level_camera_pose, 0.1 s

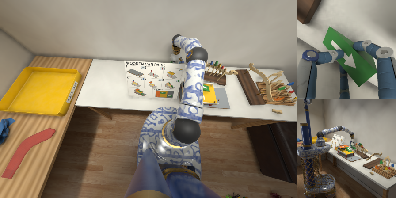R 253 731 667, 18 98 -1, -98 18 3, 33, tips 0 -14 139, 29 7 144, -29 8 145. Base. Camera 785, 0 92 40, 100 0 0
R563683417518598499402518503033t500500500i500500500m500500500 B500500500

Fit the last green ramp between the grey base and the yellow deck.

R563671417518598499402518503018t500498501i471496487m530495487
